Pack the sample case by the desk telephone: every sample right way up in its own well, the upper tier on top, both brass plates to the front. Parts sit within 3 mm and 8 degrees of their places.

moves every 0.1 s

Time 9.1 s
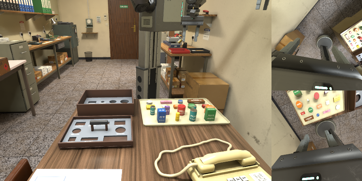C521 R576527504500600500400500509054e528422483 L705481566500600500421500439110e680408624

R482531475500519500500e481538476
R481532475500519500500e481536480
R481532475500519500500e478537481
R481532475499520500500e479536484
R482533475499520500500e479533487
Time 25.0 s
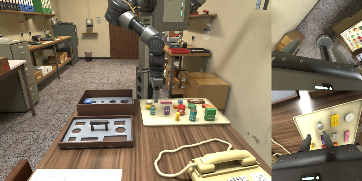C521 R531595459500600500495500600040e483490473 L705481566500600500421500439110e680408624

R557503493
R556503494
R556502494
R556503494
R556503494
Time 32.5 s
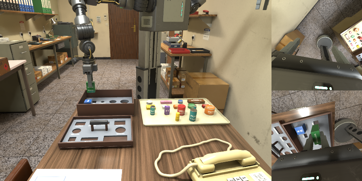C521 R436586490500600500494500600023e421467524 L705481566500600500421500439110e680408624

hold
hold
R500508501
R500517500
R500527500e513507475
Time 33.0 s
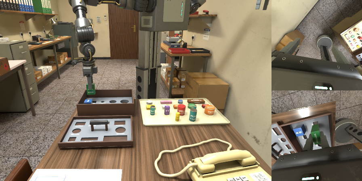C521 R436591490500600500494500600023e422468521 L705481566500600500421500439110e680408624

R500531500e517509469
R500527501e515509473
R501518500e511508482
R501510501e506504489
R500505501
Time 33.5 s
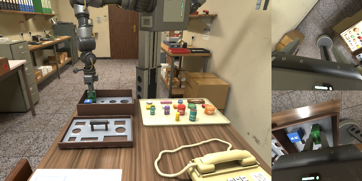C521 R436602491500600500494500600023e429472510 L705481566500600500421500439110e680408624

R500502501
hold
hold
hold
R500500500
R500501500
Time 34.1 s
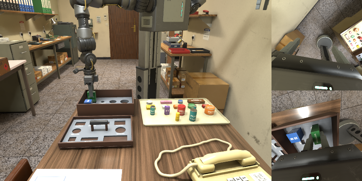C521 R436602491500600500495500600023e429473509 L705481566500600500421500439110e680408624

R500503500
R500505500
R500506500
R500506500
R500506500
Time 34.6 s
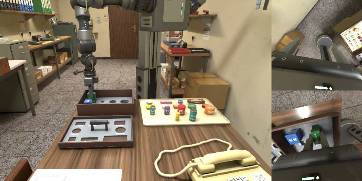C521 R437605490500600500495500600023e430474507 L705481566500600500421500439110e680408624

R500506500
R500506501
R500505501
hold
R500501500
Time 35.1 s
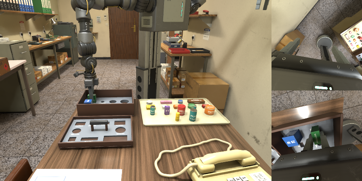C521 R436607491500600500494500600023e432476505 L705481566500600500421500439110e680408624

hold
hold
hold
R500500500500500500511
hold
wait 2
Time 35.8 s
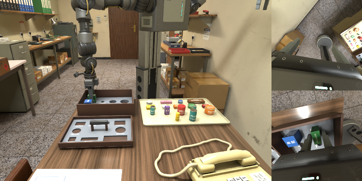C521 R436607491500600500495500600034e432477505 L705481566500600500421500439110e680408624

R500494500
R500485500e492489508
R506473499e490480513 Le500499500
R516464497
R529467493
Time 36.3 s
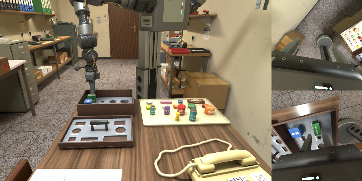C521 R440596490500600500495500600034e428469510 L705481566500600500421500439110e680408624

R543480490
R551494488
R555501486
R555503486
R553504488
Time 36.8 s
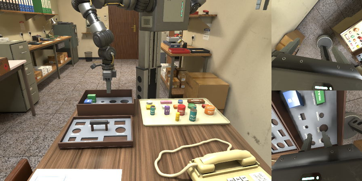C521 R466593483500600500494500600034e433473504 L705481565500600500421500439110e680408624

R554504489
R554504489
R554504488
R554504487
R554505487
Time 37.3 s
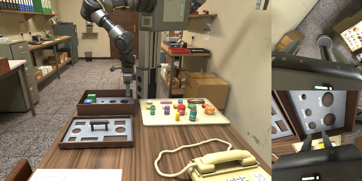C521 R494595477500600500494500600034e447485491 L705481566500600500421500439110e680408624

R554504487e542517473
R553504488
R554503487
R554504489
R554504488
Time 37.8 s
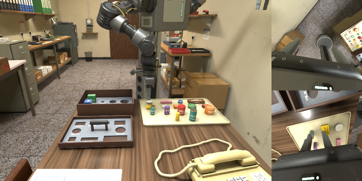C521 R522598470500600500494500600034e469493479 L705481566500600500421500439110e680408624

R552504488
R551504488
R544503490
R533502493
R520501496
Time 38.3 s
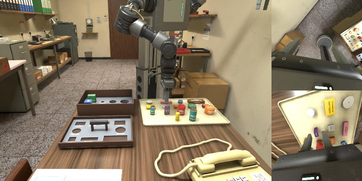C521 R543599465500600501494499600034e490499473 L705481566500600500421500439110e680408624

R511501498
R504500499
R501500499
hold
hold
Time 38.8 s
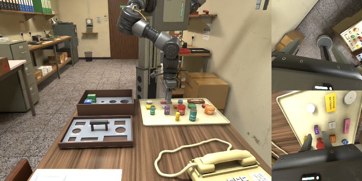C521 R545599465500600500494500600034e493499473 L705481566500600500421500439110e680408624

hold
R500508501
R500516500
R500523500500501500500
R500525500
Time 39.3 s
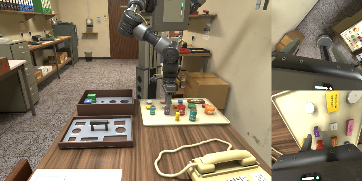C521 R545606465500600500495500600034e495502474 L705481566500600500421500439110e680408624

R500522501
R500515500
R500509500
R500506501
hold
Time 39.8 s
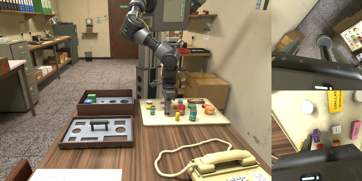C521 R545613465500600500495500600034e497507475 L705481566500600500421500439110e680408624

hold
hold
R500500499500500500475
hold
hold
hold
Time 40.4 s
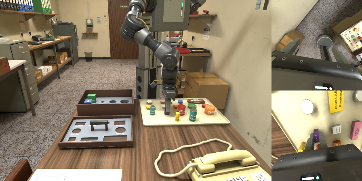C521 R545613465500600500495500600016e497507475 L705481566500600500421500439110e680408624

hold
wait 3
R499488501
R497475501
R488462501
R477457501
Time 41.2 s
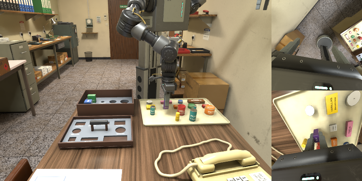C521 R542602465500600500495500600016e493502474 L705481566500600500421500439110e680408624

R462461502
R451470503e453472505
R443480504e449477511
R441488504
R441494504
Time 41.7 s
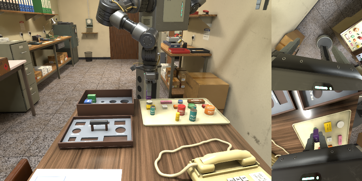C521 R516590467500600500495500600016e468489478 L705481566500600500421500439110e680408624

R441497504
R441499504
R442501504
R441501504
R439501504
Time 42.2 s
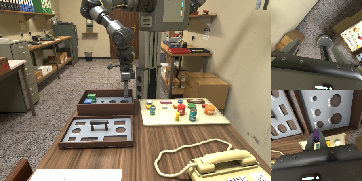C521 R486590469500600500495500600016e447482490 L705481566500600500421500439110e680408624

R441501504
R441501504
R442501504499499500500
R443500504
R455500503
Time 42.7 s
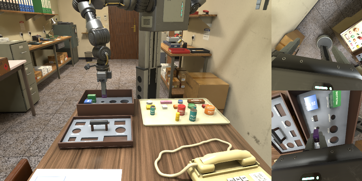C521 R457590471500600500494500600016e434474503 L705481566500600500421500439110e680408624

R469500502
R482500501
R490500500
hold
hold
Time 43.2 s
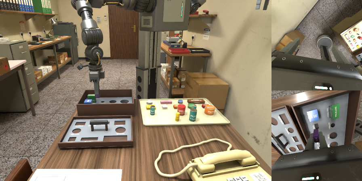C521 R450591471500600500494500600016e432472505 L705481566500600500421500439110e680408624

hold
R500508500
R500517500
R500527500
R500531500
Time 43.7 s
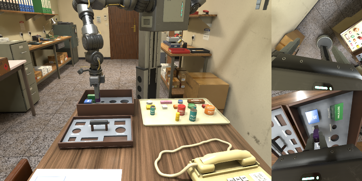C521 R450599471500600500495500600016e434476502 L705481566500600500421500439110e680408624

R500527500
R500519500
R500510500
R500505501
R500502501
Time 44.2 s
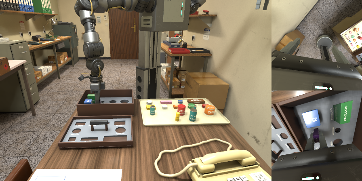C521 R449606471500600500495500600016e438481499 L705481566500600500421500439110e680408624

hold
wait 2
R500501500
R500503500
R500505500
R500506500
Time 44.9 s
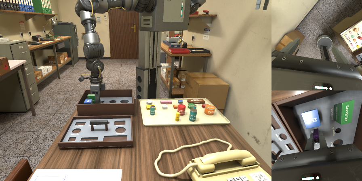C521 R450608471500600500494500600016e439482498 L705481566500600500421500439110e680408624

R500506500
R500505500
R500505500
R501506500
R501505500
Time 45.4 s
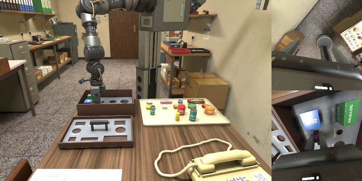C521 R450611471500600500495500600016e440485497 L705481566500600500421500439110e680408624

R500503500
hold
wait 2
R500500501500500500511
hold
hold
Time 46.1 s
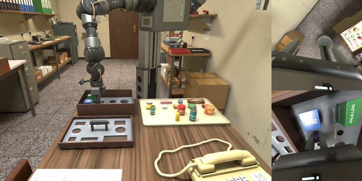C521 R450612471500600500495500600016e440485497 L705481566500600500421500439110e680408624

hold
hold
hold
R500493500
R501483500
R508471498
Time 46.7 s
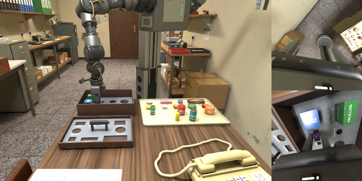C521 R450609471500600500495500600027e439483498 L705481566500600500421500439110e680408624

R521463495
R535464493
R547474491501500500500
R555485488501500500509
R558493487e523512478
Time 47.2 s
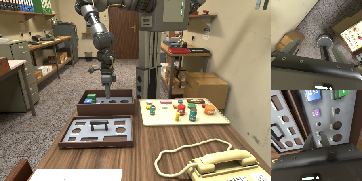C521 R468594467500600500495500600027e439479497 L705481566500600500421500439110e680408624

R558498487e530514474
R558501488e534514473
R557503489e538516473
R558504489
R558505488
